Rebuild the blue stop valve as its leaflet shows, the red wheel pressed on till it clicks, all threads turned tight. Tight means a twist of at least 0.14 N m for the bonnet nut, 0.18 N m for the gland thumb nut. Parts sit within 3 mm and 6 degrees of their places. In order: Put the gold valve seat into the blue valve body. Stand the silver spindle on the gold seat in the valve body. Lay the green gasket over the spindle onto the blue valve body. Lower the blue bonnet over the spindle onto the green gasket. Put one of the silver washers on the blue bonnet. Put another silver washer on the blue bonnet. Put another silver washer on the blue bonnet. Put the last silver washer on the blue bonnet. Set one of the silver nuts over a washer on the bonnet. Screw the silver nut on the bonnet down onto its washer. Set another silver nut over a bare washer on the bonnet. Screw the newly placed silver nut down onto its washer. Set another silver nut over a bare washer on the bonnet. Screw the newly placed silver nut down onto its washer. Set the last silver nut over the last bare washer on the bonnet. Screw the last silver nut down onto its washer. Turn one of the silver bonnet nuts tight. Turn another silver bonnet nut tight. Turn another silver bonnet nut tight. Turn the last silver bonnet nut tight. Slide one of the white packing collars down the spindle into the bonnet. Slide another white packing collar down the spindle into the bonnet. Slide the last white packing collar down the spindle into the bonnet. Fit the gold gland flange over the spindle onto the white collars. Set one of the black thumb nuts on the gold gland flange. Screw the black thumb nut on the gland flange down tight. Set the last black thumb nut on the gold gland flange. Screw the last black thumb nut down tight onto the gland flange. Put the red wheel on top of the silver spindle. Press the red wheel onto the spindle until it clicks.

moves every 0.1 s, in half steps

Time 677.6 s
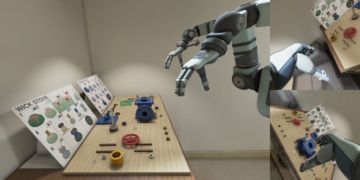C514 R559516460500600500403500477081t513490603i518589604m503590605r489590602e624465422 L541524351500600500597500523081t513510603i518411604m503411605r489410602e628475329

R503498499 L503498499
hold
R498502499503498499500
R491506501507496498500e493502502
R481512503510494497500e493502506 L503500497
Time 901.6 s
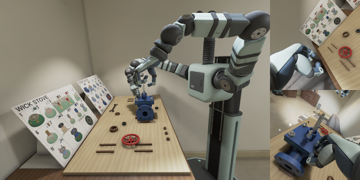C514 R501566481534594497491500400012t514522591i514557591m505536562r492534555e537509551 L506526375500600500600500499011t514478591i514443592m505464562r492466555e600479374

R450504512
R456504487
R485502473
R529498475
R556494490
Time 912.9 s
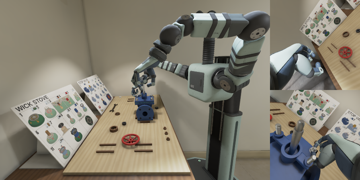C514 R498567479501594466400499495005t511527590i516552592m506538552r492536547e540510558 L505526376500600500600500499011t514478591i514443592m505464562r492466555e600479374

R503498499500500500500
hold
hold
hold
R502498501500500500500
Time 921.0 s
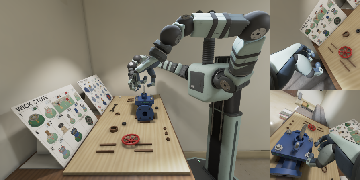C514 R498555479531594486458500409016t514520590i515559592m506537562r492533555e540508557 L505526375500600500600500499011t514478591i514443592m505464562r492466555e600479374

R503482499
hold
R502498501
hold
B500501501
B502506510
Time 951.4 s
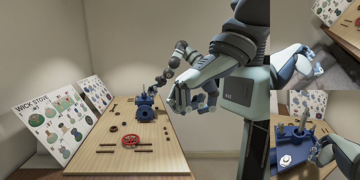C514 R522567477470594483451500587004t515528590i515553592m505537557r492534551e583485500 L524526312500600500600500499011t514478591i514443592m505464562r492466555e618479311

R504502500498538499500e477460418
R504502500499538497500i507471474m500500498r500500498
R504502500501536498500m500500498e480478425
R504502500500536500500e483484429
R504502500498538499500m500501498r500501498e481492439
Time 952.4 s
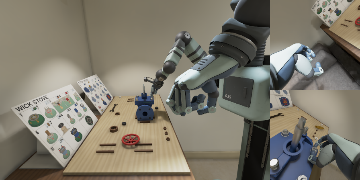C514 R522566477466594507519500598005t514528590i516553592m505538553r492535547e574476466 L523526312500600500600500499011t514478591i514443592m505464562r492466555e618479311

R506502500498538499500e482512458
R506502500498538499500e485512455
R506502500500538500500
R506502500500536500500
R508502501498522499500
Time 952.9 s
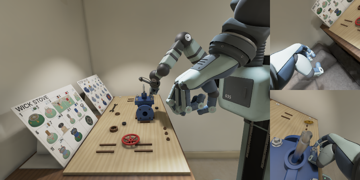C514 R522566477470594518551500586005t513528590i516553592m505538553r491536546e570480456 L523526312500600500600500499011t514478591i514443592m505464562r492466555e619479311

hold
R508502501498504499500
hold
hold
R508504501499512497500e493506484
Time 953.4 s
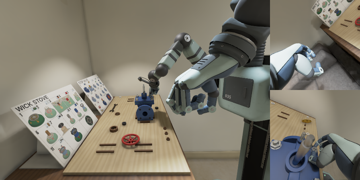C514 R522566477470594519554500584005t512528590i516553592m505538553r491536546e569480456 L523526312500600500600500499011t514478591i514443592m505464562r492466555e619479311

R508504501499524497500e490512472
R508502501498530499500e485518477
R509504499498530499500e483520484
R511504500498530499500t509526480i507471472e482520480
R511504500499528497500e485518477
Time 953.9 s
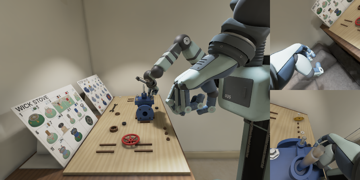C514 R521566477475594525572501569005t510528589i516553593m505538553r491536546e567483450 L523526312500600500600500499011t514478591i514443592m505464562r492466555e619479311

R511504500499518497500e489516485
hold
hold
hold
R512504498498514499500
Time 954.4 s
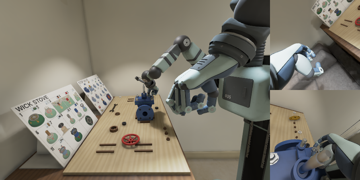C514 R521566477477594527577500564005t511528589i516553593m505538553r491536546e566484448 L523526312500600500600500499011t514478591i514443592m505464562r492466555e619479311

R510504497498526499500
R510504497498520499500
Rt511527480
hold
hold
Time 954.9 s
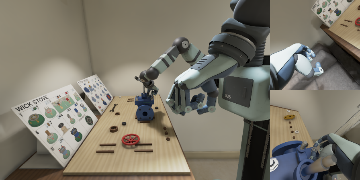C514 R522566477480594529583501555005t512528590i516553592m505538553r491536546e564487447 L523526312500600500600500499011t514478591i514443592m505464562r492466555e619479311

R504498500500500500500
hold
hold
hold
R503498499500500500500
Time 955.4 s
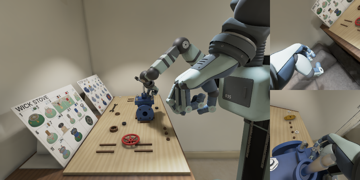C514 R522566477480593530583500556005t512528590i516553592m505538553r491536546e564487446 L524526312500600500600500499011t514478591i514443592m505464562r492466555e619479311

hold
hold
hold
R504498500497500501500t509527482i507471474
R506500500496490499500t505514493i502483490
R508500501494478498500t500500499i500499500
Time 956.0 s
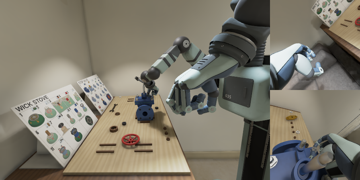C514 R522567477479594528579500561005t514527590i517552592m505538553r491536546e565486447 L524526312500600500600500499011t514478591i514443592m505464562r492466555e618479311

R506500500496470499500t499500500i499501500
R504500501498468499500t498500499i499502500
R504498501500470500500t499499500i499502500
R504498501499476502500t500499500i500503500
R503498503499486502500t499494500i499506500m500500501r500500501
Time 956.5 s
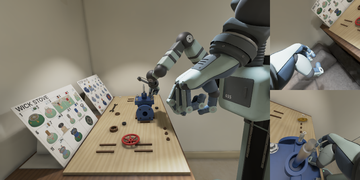C514 R522566477472594521561500579009t513525590i515555592m505538553r491536546e570480450 L524526312500600500600500499011t514478591i514443592m505464562r492466555e618479311

Rt500492500i499505499m500499504r500499504
Rt501494500i499503499m500498506r501497505
Rt501498500i499500499m500499506r501498506
Rt501501500m500500505r500499505
Rm500500504r500500504
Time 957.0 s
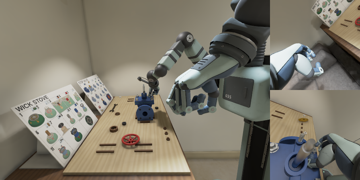C514 R522566477472594520560500580016t513519590i514559591m505536560r491534554e570480450 L524526312500600500600500499011t514478591i514443592m505464562r492466555e618479311

R504500501
R503500503
R503500503
hold
hold
R509484495
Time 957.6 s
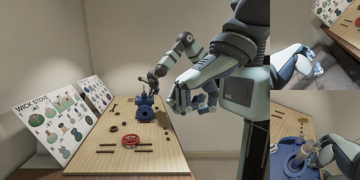C514 R523567477472594520560501580015t513519590i514559591m505536562r492534555e570480451 L524526312500600500600500499011t514478591i514443592m505464562r492466555e618479311

R515470489
R515458489
R511452494
R505446498
R502446501
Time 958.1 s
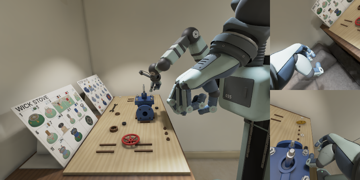C514 R525555475472594520560501580015t513519590i514559591m505536562r492534555e577475448 L524526312500600500600500499011t514478591i514443592m505464562r492466555e618479311

R501454503
R501466503
R502482501
hold
hold
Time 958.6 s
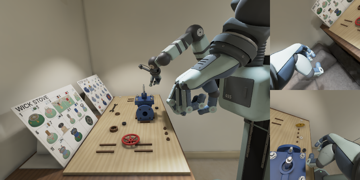C514 R525548475472594520560501580015t513519590i514559591m505536562r492534555e581473446 L524526312500600500600500499011t514478591i514443592m505464562r492466555e618479311

R501500503
hold
B500494500
B501482500
B503469500
B504458500
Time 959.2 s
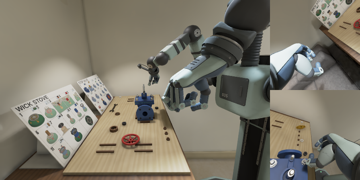C514 R523547483472594521560500580015t513519590i514559591m505536562r492534555e579473453 L522526320500600501600500499011t514478591i514443592m505464562r492466555e616479318

B505449500
B505443500
B505439500
B506437500
B506438500
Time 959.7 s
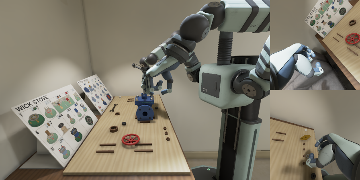C514 R513547515472594520560501580015t513519590i514559591m505536562r492534555e570473483 L512526352500600500600500499011t514478591i514443592m505464562r492466555e608479348

B505443500
B504449500
B504458500
B503468500
B502480500
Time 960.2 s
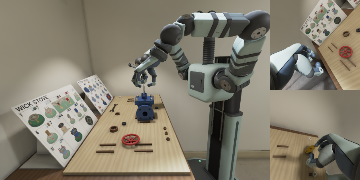C514 R506548539472594520560501580015t513519590i514559591m505536562r492534555e563473508 L505526376500600500600500499011t514478591i514443592m505464562r492466555e600479373

B501492500
hold
hold
hold
hold
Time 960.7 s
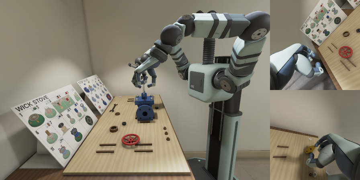C514 R506547538472594520560501580015t513519590i514559591m505536562r492534555e562473510 L505526375500600501600500499011t514478591i514443592m505464562r492466555e600479375

hold
R493506512500494500500t500497500i499504500
R486512518500486500500
R472524532499476502500
R457536548499464502500i500501500
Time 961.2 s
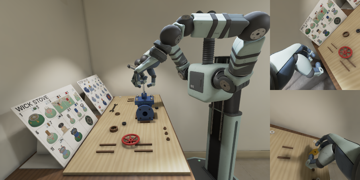C514 R501552544469594516549501587020t513517590i514563591m505536562r492534555e560473513 L505526375500600500600500499011t514478591i514443592m505464562r492466555e600479375

R444546564499454502500
R436552574499448502500
R432556574499444502500
R432556574499442504500
R432554574499444504500
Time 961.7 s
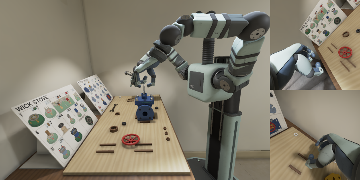C514 R482566563464593499500502600020t513517590i514563591m505536562r492534555e553478530 L505526376500600500600500499011t514478591i514443592m505464562r492466555e600479375

R431554576499444504500
R428554577500442504500
R429554575500442504500
R430552573500444504500
R433552572501448503500
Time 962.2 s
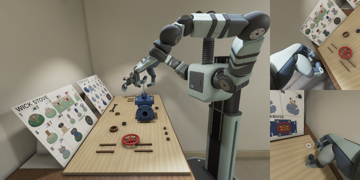C514 R463582582468593481450501587020t513517590i514563591m505536562r492534555e547492552 L505526376500600500600500499011t514478591i514443592m505464562r492466555e600479375

R444548560501456503500
R460542542499468502500
R477536525499484502500
R491532512
R499518504
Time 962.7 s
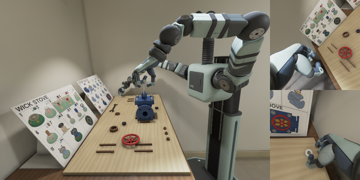C514 R455593591472593475435501576020t513517590i514563591m505536562r492534555e541509560 L505526376500600500600500499011t514478591i514443592m505464562r492466555e600479375

hold
hold
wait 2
R501498498500498500500
R500496494
hold
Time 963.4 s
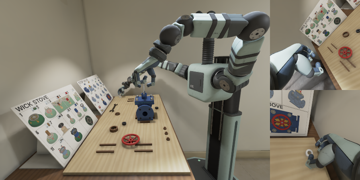C514 R455593591472593475434501575020t513517590i514563591m505536562r492534555e541510560 L505526376500600500600500499011t514478591i514443592m505464562r492466555e600479375

hold
hold
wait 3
R502510494
R503524493502502501500
R502526494
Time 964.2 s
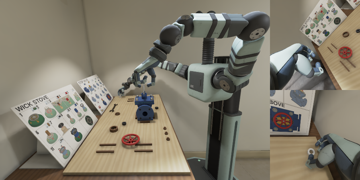C514 R455596590472593476435500576020t513517590i514563591m505536562r492534555e540512560 L505526376500600500600500499011t514478591i514443592m505464562r492466555e600479375

R501518496
R503508499
hold
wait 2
Rt500501500i500498500
Rt501505500i501495500
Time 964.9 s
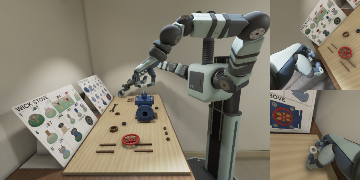C514 R455598589472593476435500576020t513517590i514562591m505536562r492534555e539513560 L505526376500600500600500499011t514478591i514443592m505464562r492466555e600479375

hold
Ri500495500
Ri500495500
R503498499t500501500i500495500
Rt500502500i501495500
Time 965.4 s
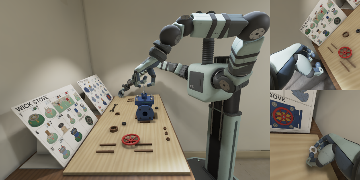C514 R455598590472593476435500576011t514521590i514555592m505536562r492534555e539513560 L505526376500600500600500499011t514478591i514443592m505464562r492466555e600479375

Rt499499500i500499500
R501500498t500502499i501498498m500500499r500500499
Rt500504499i500497498m500500497r500500497
Rt500503499i500498499
R503500499t500504499i500496499m500500497
